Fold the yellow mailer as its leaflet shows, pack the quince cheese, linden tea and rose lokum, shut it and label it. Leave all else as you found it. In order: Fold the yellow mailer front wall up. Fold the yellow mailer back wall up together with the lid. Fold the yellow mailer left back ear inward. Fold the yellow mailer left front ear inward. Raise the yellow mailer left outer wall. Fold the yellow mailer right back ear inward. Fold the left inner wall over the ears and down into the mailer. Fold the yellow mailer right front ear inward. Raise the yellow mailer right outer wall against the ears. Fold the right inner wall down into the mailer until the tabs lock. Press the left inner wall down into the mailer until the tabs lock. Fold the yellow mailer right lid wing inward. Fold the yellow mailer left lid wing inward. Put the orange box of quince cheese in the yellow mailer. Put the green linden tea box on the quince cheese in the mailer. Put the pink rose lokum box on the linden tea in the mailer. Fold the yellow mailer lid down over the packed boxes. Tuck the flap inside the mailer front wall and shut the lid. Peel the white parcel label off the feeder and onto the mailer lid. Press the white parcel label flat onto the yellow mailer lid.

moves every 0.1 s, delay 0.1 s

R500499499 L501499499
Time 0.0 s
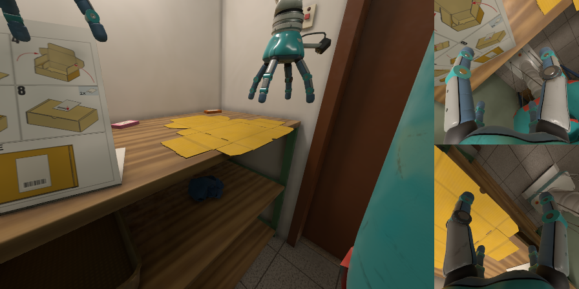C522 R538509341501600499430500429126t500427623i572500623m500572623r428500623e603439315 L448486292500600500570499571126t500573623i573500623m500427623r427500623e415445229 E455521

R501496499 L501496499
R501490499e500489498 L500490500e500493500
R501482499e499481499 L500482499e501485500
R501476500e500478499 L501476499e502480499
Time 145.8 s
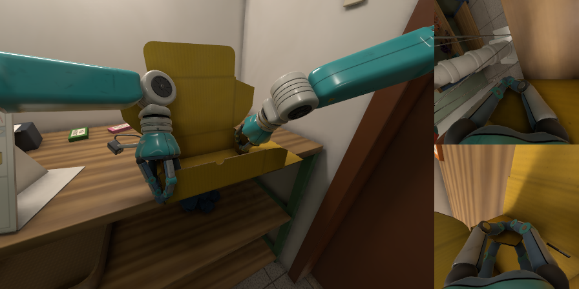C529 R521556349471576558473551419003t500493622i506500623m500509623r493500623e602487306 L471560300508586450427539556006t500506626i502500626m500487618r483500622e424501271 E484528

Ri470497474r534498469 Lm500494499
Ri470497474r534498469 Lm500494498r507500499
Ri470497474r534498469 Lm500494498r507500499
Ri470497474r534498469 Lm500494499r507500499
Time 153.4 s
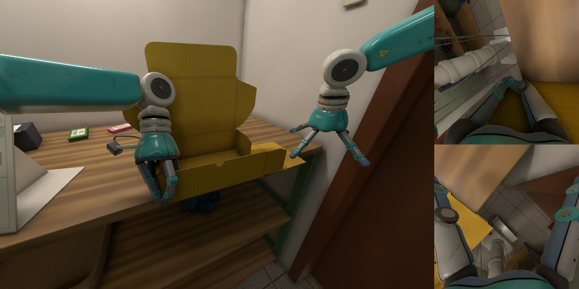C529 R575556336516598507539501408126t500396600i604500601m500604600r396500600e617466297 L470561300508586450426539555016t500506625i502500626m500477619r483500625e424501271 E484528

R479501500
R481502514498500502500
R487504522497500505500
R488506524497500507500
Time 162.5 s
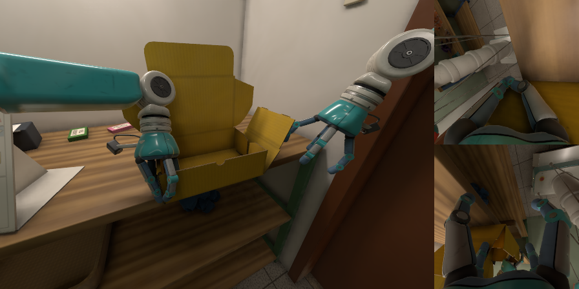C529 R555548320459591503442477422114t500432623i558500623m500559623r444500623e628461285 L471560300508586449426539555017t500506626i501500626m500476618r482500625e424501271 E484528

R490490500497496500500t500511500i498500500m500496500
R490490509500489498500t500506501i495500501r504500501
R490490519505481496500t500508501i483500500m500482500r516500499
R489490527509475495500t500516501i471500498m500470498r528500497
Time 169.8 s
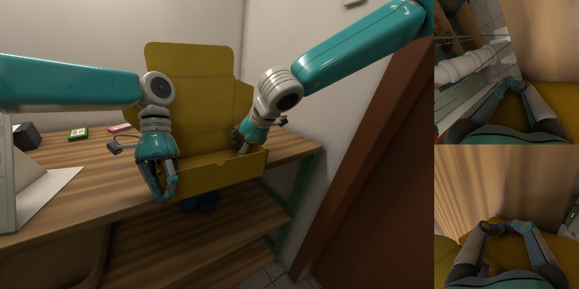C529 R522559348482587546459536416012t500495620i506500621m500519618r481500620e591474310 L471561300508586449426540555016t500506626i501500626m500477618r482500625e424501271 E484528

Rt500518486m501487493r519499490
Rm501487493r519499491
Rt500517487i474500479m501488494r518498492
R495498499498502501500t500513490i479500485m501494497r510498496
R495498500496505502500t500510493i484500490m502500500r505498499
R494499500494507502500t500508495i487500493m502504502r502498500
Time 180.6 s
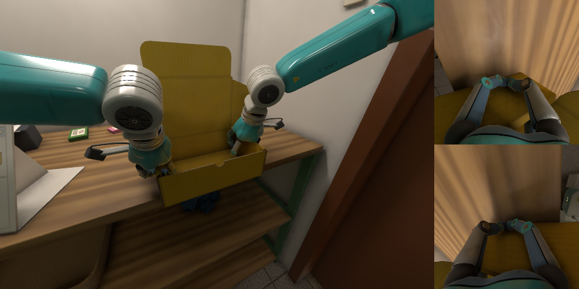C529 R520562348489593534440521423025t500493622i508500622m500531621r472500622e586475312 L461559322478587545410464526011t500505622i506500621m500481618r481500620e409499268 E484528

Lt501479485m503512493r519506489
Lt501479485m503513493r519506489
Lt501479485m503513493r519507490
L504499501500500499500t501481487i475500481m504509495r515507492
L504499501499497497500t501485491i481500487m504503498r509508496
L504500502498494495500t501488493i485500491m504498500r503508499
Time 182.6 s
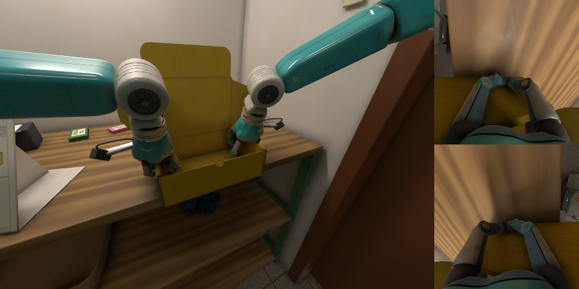C529 R520562348489593534440521423025t500493622i507500622m500531621r472500622e586476312 L461560323480592533403476506025t500506623i508500622m500468622r474500622e411501268 E484528

L505512503
L505513503m500499500
L506514503t500495498
L506515503
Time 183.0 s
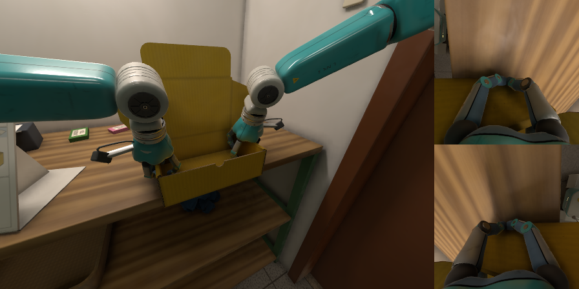C529 R520562348489593534440521423025t500493622i507500622m500531621r471500622e586476312 L461561323481593532403477506025t500506623i508500622m500468622r474500622e411502268 E484528

L506515503
L506515503
L505516503
hold
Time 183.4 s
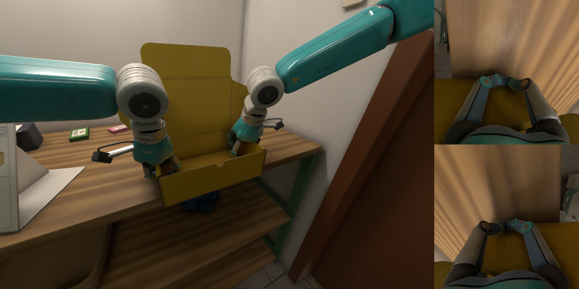C529 R520562349489593534440521423025t500493622i507500622m500531621r471500622e586476313 L461561323481593532403478506025t500506623i508500622m500467622r474500622e411502268 E484528

hold
hold
L506517503
hold
L506518502
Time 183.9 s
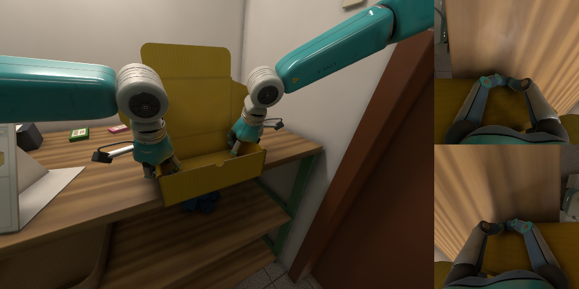C529 R520562349489593534440521423025t500493622i507500622m500531621r471500622e586476313 L461561323481593531403478506025t500506623i508500622m500468622r474500622e411502268 E484528

hold
L506519502
L506520502
hold
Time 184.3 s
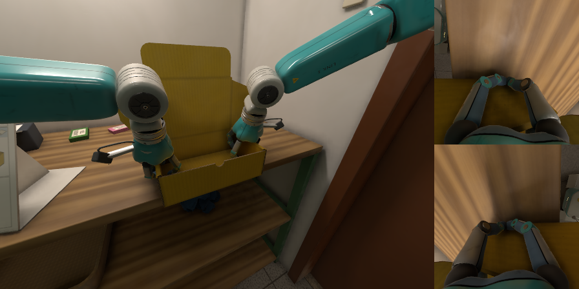C529 R520562349489593534440521423025t500493622i507500622m500531621r471500622e586476313 L461561323481593531403478506025t500506623i508500622m500468622r474500622e411502268 E484528

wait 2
Lt500496498i496500499m500501501r499500500
hold
Lr499500500
Lr499500500
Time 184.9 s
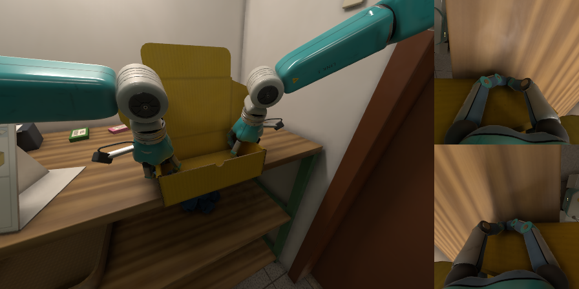C529 R520562349489593534440521423025t500493622i507500622m500531621r471500622e586476313 L461561323481593531402479506025t500506623i508500622m500468622r472500622e411502268 E484528

Lr499500500
Li497500499
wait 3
L505515503502501503500r491500500
L505510503503502504500r492500500
L504506504503502505500r492500499
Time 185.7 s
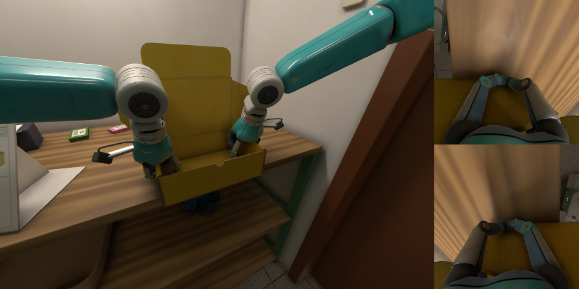C529 R520562349489593534440521423025t500493622i507500622m500531621r471500622e586476313 L461561323481593531403478506024t500506623i509500622m500469622r470500622e411502268 E484528

L503503504503502505500r495500500
L503499504504503506500r498500500
L502495504504503506500r501500500
L502492504503502505500
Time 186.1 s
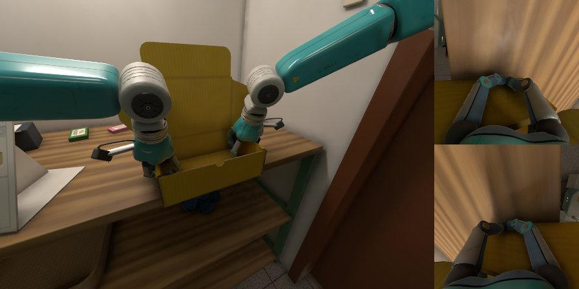C529 R520562348489593534440521423025t500493622i507500622m500531621r472500622e586475312 L461560323477592533404473509024t500506623i510500623m500469622r462500622e412501268 E484528

L502491504503502504500
R500516500m500501501 L502493503502501503500
Rr508500499
Lr502500501
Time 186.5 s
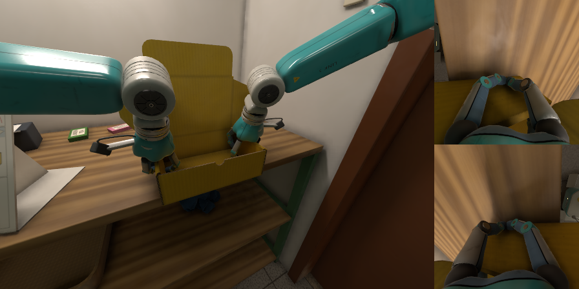C529 R520562348489593534440521423025t500493622i507500622m500531621r472500622e586475312 L460557323472589536406467511024t500506623i509500623m500469622r463500622e413499269 E484528

hold
Rt500502499 L501500502r503500501
L501503502
L501507502
L501509502
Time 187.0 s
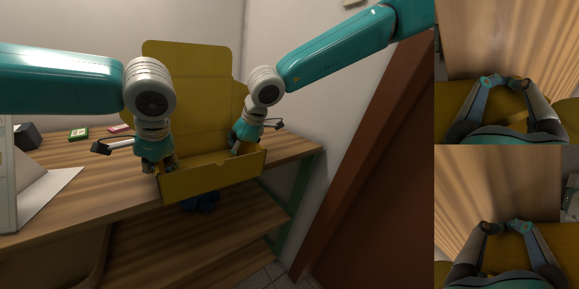C529 R520562348489593534440521423025t500493622i508500622m500531621r472500623e586475312 L460558323472589536406466511024t500506623i509500623m500469622r464500623e413499269 E484528

L501509502
L501511501
Lr498500498
Lr496500498
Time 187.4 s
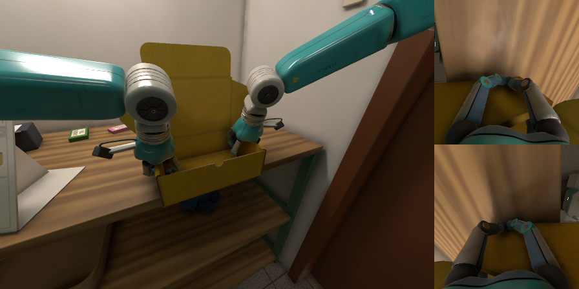C529 R520562348489593534439521423024t500493622i508500622m500531622r472500623e585476312 L460560323473589536406467511024t500506623i509500623m500469622r465500623e413500269 E484528

L500508502r495500498
Lr498500499
Lr501500501
hold
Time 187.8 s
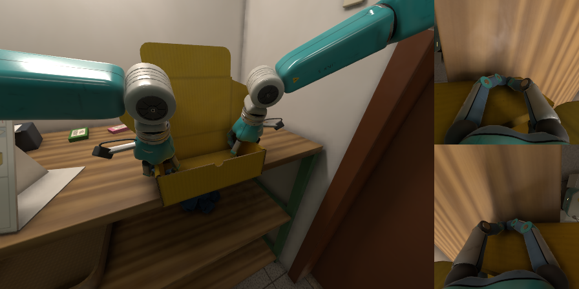C529 R520562348489593534439521423024t500493622i508500622m500531622r472500623e585475312 L460560323473590535406468511024t500506623i509500623m500469622r462500622e413500269 E484528

hold
Lm500506502r505500502
Lr506500502
hold
Lm500507501r506500502
hold
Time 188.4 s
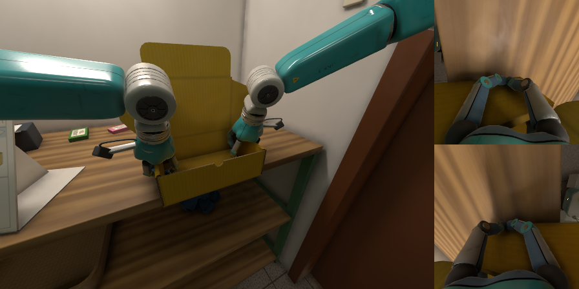C529 R520562348489593534439521423024t500493622i508500622m500531622r472500623e585475312 L460560323473590535406468511019t500506623i509500623m500473625r466500625e413500269 E484528

Lm500506501r506500502
Lm500508500
Lm500508499r507500501
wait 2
L499506501502499501500i495500498m500516494r519500494
L499504501503497501500t500487492i483500490m500529486r533500486
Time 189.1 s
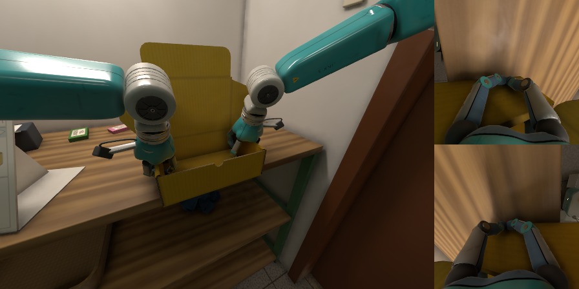C529 R520562348489593534439521423024t500493622i508500622m500531622r472500623e585475312 L460559323474590536406468511019t500507624i509500623m500475627r467500628e413500269 E484528

L499502501504496501500t500479485i473500479m500538476r542500476
L499500501504496501500t500477482i469500474m500534476
Rm500501500 L499497501504496501500m500531477
L498495502505495501500t500478484m501531478
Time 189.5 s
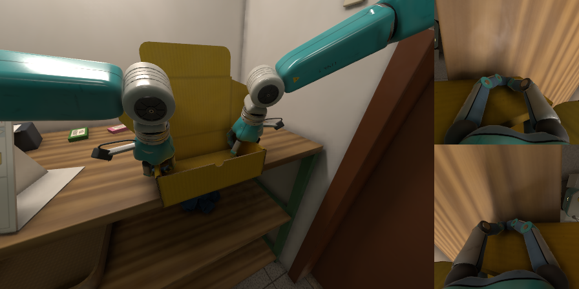C529 R520562348489593534440521423024t500493622i508500622m500531622r472500623e586475312 L460559323474589536405469507007t500505623i508500622m500485623r477500625e413500268 E484528

L498494503506495501500i471501476m501531478r534501479
L498494503506494502500t501478484i471501476m501530478r534501479
Lt501478483i470501475m502530478r534501479
Lt501478483i470501475m502530478r534501479
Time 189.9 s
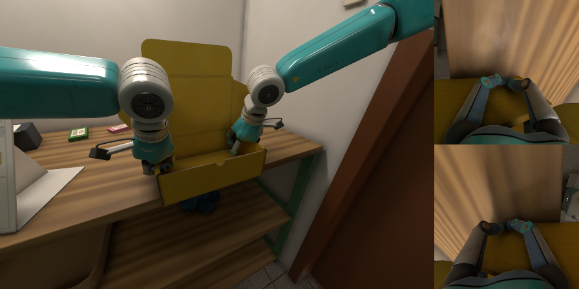C529 R519562348488593534440521423024t500493622i508500622m500531621r472500623e586475312 L460558322473589537405470504006t500505623i508500623m500486623r476500625e412500268 E484528

Lt501478484i470501475m503530479r534502479
Lt501478483i470502474m503529478r534502479
Lt501478483i470502474m503529478r534502479
Lt502478483i470502474m504529478r534502479
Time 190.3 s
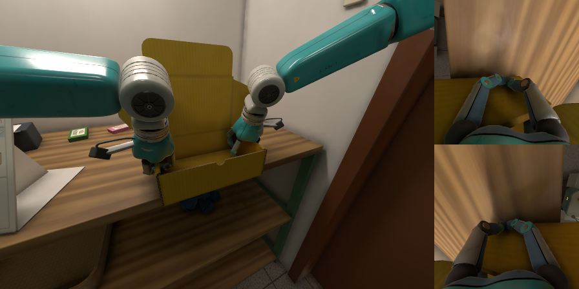C529 R519562348488593534440520422024t500493622i507500622m500531621r472500623e586475312 L461557322473589537405470504006t500505623i508500623m500486623r476500625e412500268 E484528

Lt502478483i470502474m504529479r534502479
Lt502478483i469502474m504529479r534503479
R501516500502503500500 Lt502478483i469502474m505529479r533503480
L497498503t502478483i469502473m505529479r533503480
Lt502478483i469502473m505529479r533503480
Lt502480485i472503477m505526483r529503484
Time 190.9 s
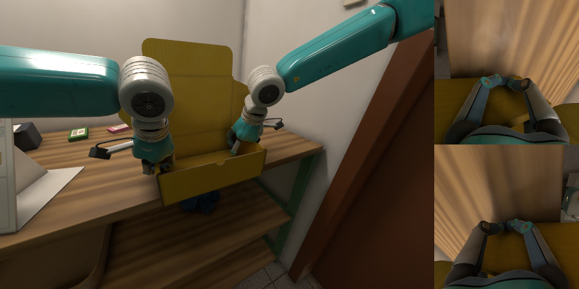C529 R519562348488593534440520422024t500493622i507500622m500531621r472500623e586475312 L460557322473589537405470504006t500505623i508500623m500486623r476500625e412500268 E484528

L497500504504498503500t502484489i477503483m506520488r522504489
L497502504503501504500t502487492i480503487m506515492r517504493
L498503504502502504500t502489493i483503489m506512494r513504495
L499504503501503504500t502491495i486504491m505510495r511504496
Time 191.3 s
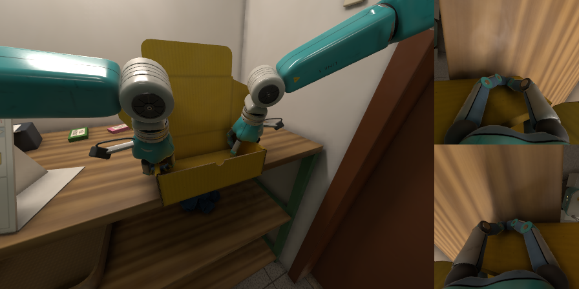C529 R519562348488593534440520423024t500493622i507500622m500531621r472500623e586475312 L460558323473589537405468508007t500505623i508500623m500485623r477500625e412500268 E484528

R501516500 Lt501492495i488503492m505509495r510503496
Lt501493496i489503493m504509496r509503496
Lt501494496i490503494m504509496r508502496
Lt501494497i491503495m504508497r508502497
Lt501494497i491503495m504508497r508502497
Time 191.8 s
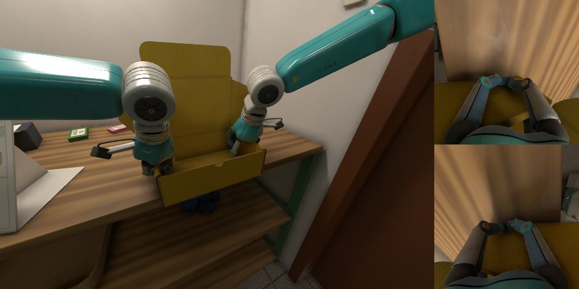C529 R520562348489593534440521423025t500493622i507500622m500531621r472500623e586475312 L460559323472589537406467510009t500506623i509500623m500483624r477500625e413500269 E484528

Lt501494497i492502495m504508497r508502497
Lt501494497i492502496m504508497r507502498
Lt501495497i492502496m504508497r507501498
Lt501495497i492502496m504508497r507501498
Lt501495497i492502496m504508497r507501497
Lt501495497i492502495m504508496r507501497
Lt501495497i492502495m504508496r507501497
L499500503t501495497i492502495m504508496r507501497
Lt501495497i492502496m504507497r507501497
L500500502t501495497i492502496m503507497r507501497
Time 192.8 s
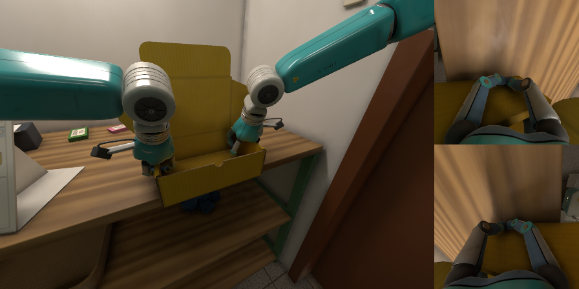C529 R520562348489593534440521423025t500493622i507500622m500531621r472500623e585475312 L460559323472589537406467510009t500506623i509500622m500483624r477500625e413500269 E484528

Lt501495497i492502496m503507497r507501498
L500503501t501495498i492502496m503507497r507501498
L500507499t501495498i492502496m503507497r507501498
L500510498501499502500t501495498i492502496m503507497r507501498
L500513498t501495497i492502496m503507497r507501497
L499515498i494500497m500509496r512500495
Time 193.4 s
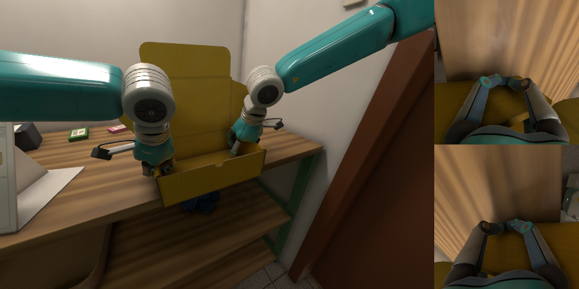C529 R520562348489593534440521423025t500493622i507500622m500531621r472500623e585476312 L460559323472588538406467510010t500506623i509500622m500483624r476500625e413500269 E484528

L499516498
L499517498
L498518497
hold
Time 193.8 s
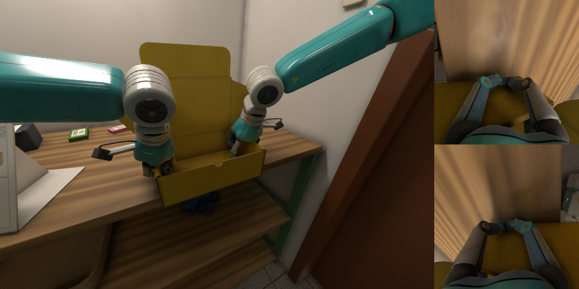C529 R519562348489593534440521423025t500493622i507500622m500531621r472500623e585476312 L460560323473589537406467510009t500506623i508500622m500484623r477500624e413501269 E484528

L498519498
hold
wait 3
R500512500t500497501i499500499m500503501r505500499
R499508499t500479505i521500505m500514503r490500502
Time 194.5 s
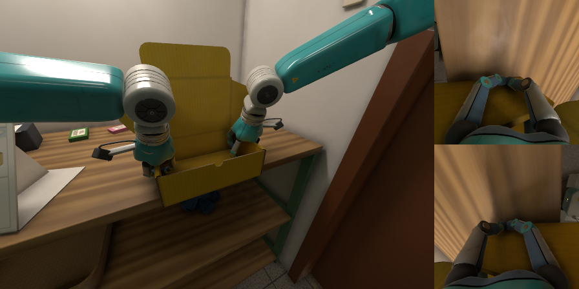C529 R519562348489593534440521423025t500493622i507500622m500531622r472500623e585476312 L460560323473589536406467510009t500506623i508500622m500484623r477500624e413501269 E484528

R498504499502501501500t500455504i540500504m500526502r473500501
R497500499502500501500t500454501i550500500m500530501r467500500
R496497498i537500498m500534500r473500498
R497496498501499500500t500482496i539500494m500531497r482500497
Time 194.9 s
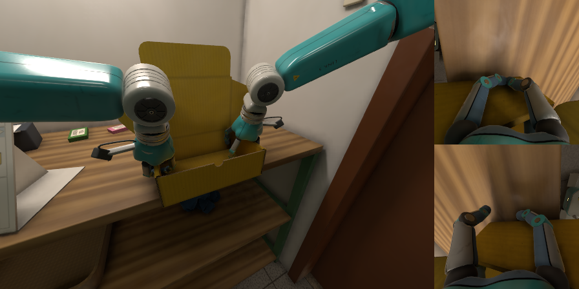C529 R519560347489593535440521423082t500451626i536500626m500546624r452500625e585475312 L460560323473589536406467510009t500506623i508500622m500484623r477500624e413501268 E484528

R497494499i533500493m500524495r483500497
R497490499i528500492m500513496r485500497
R499483498i514500495m500497500r486500497
R500476495i496500502m500491503r487500497
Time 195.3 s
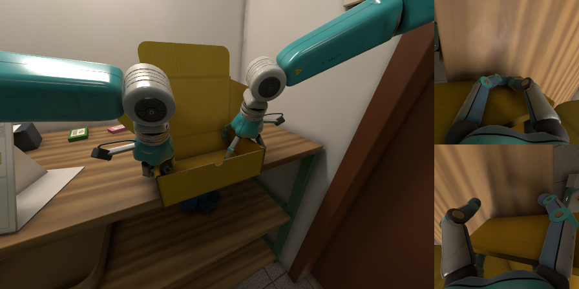C529 R519556345489593535440522423120t500439623i574500618m500572620r439500623e587472312 L460560323473589536406467510009t500506623i509500622m500484623r477500624e413501268 E484528

R502468491500500501500i489500504m500490502e510478496
R504462488m500494501e513473494
R504460486i493500502m500496500r504500501e512474493
R506463487500498500500m500499501r507500502e516476491
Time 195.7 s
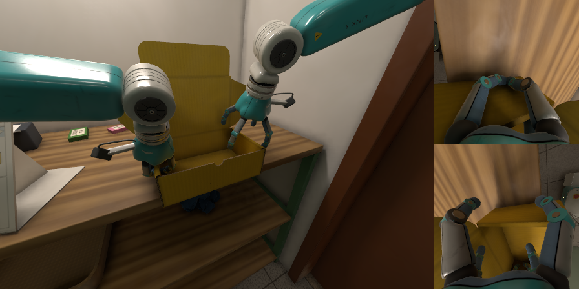C529 R520543341488593536440522423111t500438623i564500622m500563622r430500621e590464310 L460560323473589536406467510009t500506623i509500622m500484623r477500624e413500268 E484528

R515476494499493500500i498500501r507500502
R524491502498488501500
R528498507498485501500
R528499507498484501500m500499500r502500500
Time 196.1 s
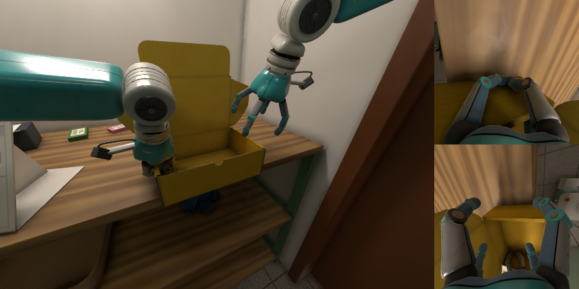C529 R528534339483593532450520416111t500438623i562500623m500562623r437500623e600457305 L460559323473589536406467510009t500507623i509500622m500484623r477500624e413500268 E484528

R528498507498484501500
R529498507499485501500
R529498507500485502500
R528498508500485502500e521499484
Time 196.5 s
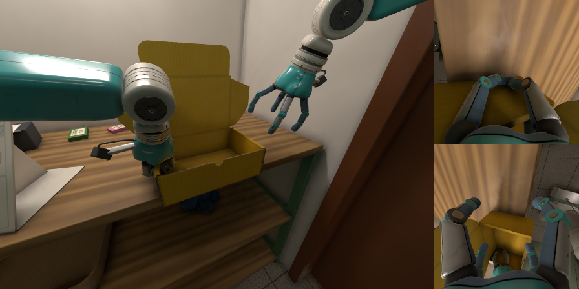C529 R542533341473593524473517405110t500438623i562500623m500561623r439500623e616457296 L460559323473589536406467510009t500506623i509500622m500484623r477500624e413500268 E484528

R527499509500485502500e517499486
R526501511500487502500
R520504516498493502500
R512505521497499502500
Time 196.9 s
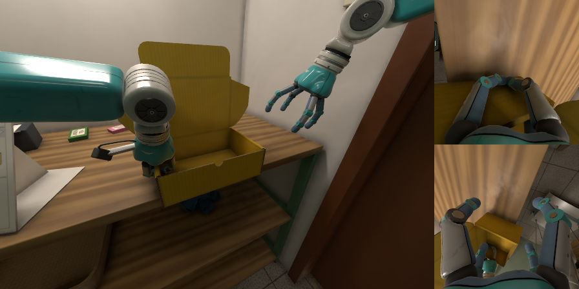C529 R551533344466592519489516402110t500438623i562500623m500561623r439500623e621458292 L460560323473589536406467510009t500507623i509500622m500484623r477500624e413501268 E484528

R505508524496504501500
R501509525496506500500
R495506530499498501500
R491504535502488503500
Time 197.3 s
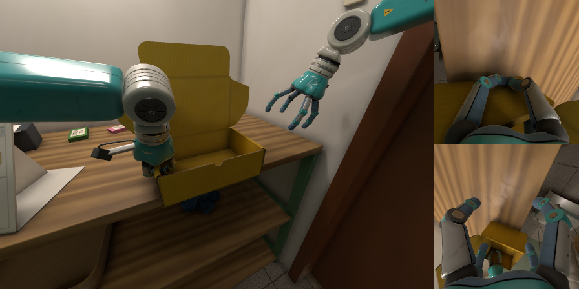C529 R553537355465593515485510402110t500438623i562500623m500561623r439500623e618462295 L460560323473589536406467510009t500506623i509500622m500484623r477500624e413501268 E484528

R490504536503484503500
R488503535504484503500
R485502532504485503500
R483502529505486502500
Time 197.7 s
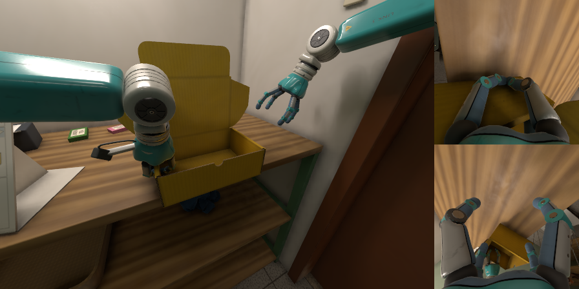C529 R547538371457590509510515402110t500438623i562500623m500561623r439500623e605472305 L460560323473589536406467510009t500506623i509500622m500484623r477500624e413501268 E484528

R482502528505487502500
R482502525504489503500
R481502513503492502500
R481501501502495501500
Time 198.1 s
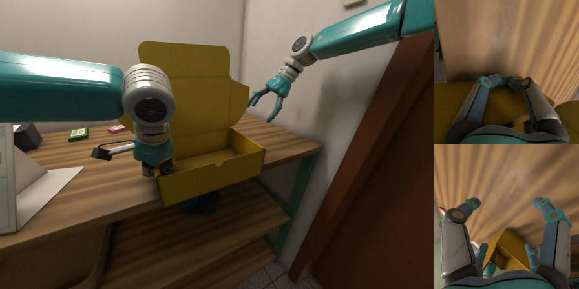C529 R540539380453588507525521405110t500438623i562500623m500561623r439500623e593478310 L460560323473589536406467510009t500506623i509500622m500484623r477500624e413501268 E484528

R488500498
hold
R500500501500500500500
hold
R499500500
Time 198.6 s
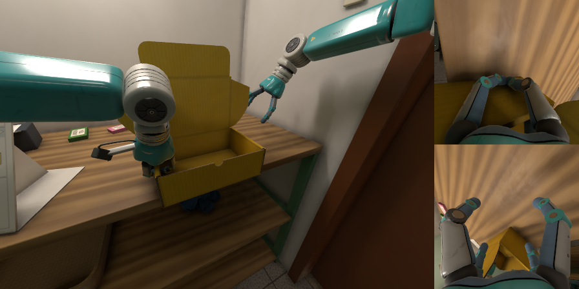C529 R536539379452587507528522407110t500438623i562500623m500561623r439500623e590479311 L460560323473589536406467510009t500506623i509500622m500484623r477500624e413501268 E484528

R494500493499501500500
R490499485498503499500
R496498480497508498500
R505498479496512497500
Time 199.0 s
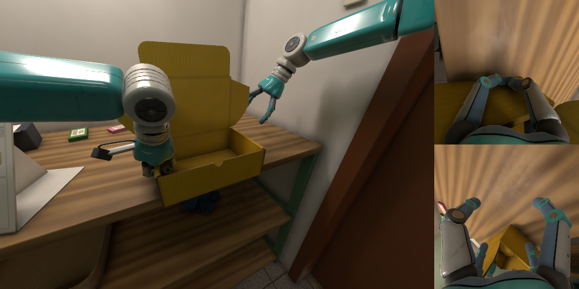C529 R533539375453588506526521406110t500438623i562500623m500561623r439500623e593477310 L460560323473589536406467510009t500507623i509500622m500484623r477500624e413501268 E484528

R509498479495514497500
R508498479496514497500e518479491
R507498477496515497500e515479492
R506498476496516497500r499500500
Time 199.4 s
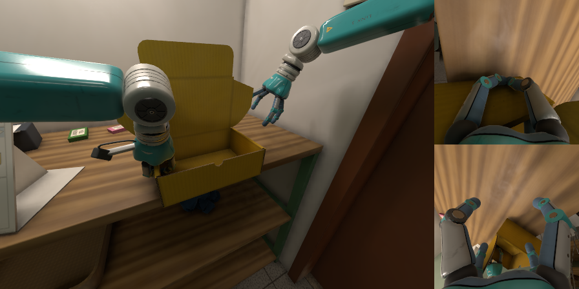C529 R537538364459591511504514401110t500438623i562500623m500561623r439500623e604467305 L460560323473589536406467510009t500507623i509500622m500484623r477500624e413501268 E484528

R504498477496517497500
R501497477496518497500
R497497476497516497500
R494498476498512497500
